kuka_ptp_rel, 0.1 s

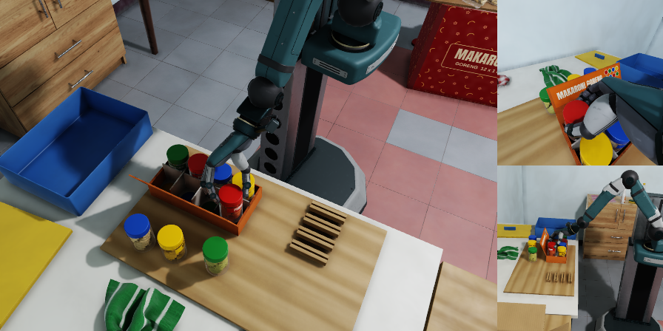R joints 90 31 115 -16 57, 101 -610 900, 51 -39 -77, -66 -74 -6, 48, tips 15 16 124, 22 78 125, 4 80 125. Torso joints 578. Base. Camera 429 -975 1632, -37 49 -79, 79 61 0

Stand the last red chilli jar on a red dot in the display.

PTP_REL {A1 0.02, A2 1.04, A3 0.00, A4 -1.04, A5 -0.01}
GRIP(33.3)
